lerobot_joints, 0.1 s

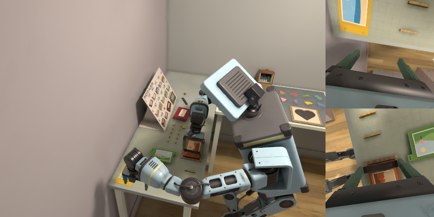R joints 89 43 -74 131 -109 78 2, 374 -81 66, 5 38 -92, 99 -15 0, 99. L joints 105 22 -69 55 -109 96 -72, 660 224 92, 1 -1 -100, -98 20 -1, 108. Torso joints 401. Base. Camera 418 1006 1222, 10 -78 -61, -99 -13 0
{"right_j1.pos": 88.6, "right_j2.pos": 43.2, "right_j3.pos": -73.9, "right_j4.pos": 131.1, "right_j5.pos": -108.9, "right_j6.pos": 77.6, "right_j7.pos": 1.8, "right_grip.pos": 90, "left_j1.pos": 104.8, "left_j2.pos": 22.4, "left_j3.pos": -68.8, "left_j4.pos": 55.4, "left_j5.pos": -108.7, "left_j6.pos": 96.0, "left_j7.pos": -72.0, "left_grip.pos": 98, "t1.pos": 400.5, "forward.pos": 0.0, "left.pos": 0.0, "turn_left.pos": 0.0}

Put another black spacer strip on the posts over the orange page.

{"right_j1.pos": 87.9, "right_j2.pos": 43.2, "right_j3.pos": -74.3, "right_j4.pos": 130.4, "right_j5.pos": -109.4, "right_j6.pos": 77.0, "right_j7.pos": 0.5, "right_grip.pos": 87, "left_j1.pos": 104.8, "left_j2.pos": 22.4, "left_j3.pos": -68.8, "left_j4.pos": 55.4, "left_j5.pos": -108.7, "left_j6.pos": 96.0, "left_j7.pos": -72.0, "left_grip.pos": 98, "t1.pos": 400.6, "forward.pos": 0.0, "left.pos": 0.0, "turn_left.pos": 0.0}
